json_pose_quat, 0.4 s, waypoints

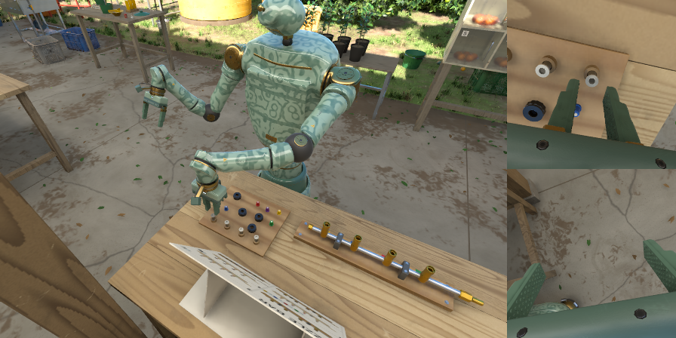R 409 -501 143, 48 0 -88, 0 -100 0, 110. L 589 49 74, 0 0 -100, 11 -99 0, 28. Base. Camera 967 521 791, -59 -45 -67, -60 80 0
{"right": {"position": [0.409, -0.501, 0.143], "rotation": [0.002, -0.969, 0.001, -0.248], "gripper": 0.110}, "left": {"position": [0.589, 0.049, 0.074], "rotation": [0.000, 0.998, 0.055, 0.002], "gripper": 0.028}, "base": [0.000, 0.000, 0.000]}

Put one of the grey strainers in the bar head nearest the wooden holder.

{"left": {"position": [0.591, 0.049, 0.049]}}
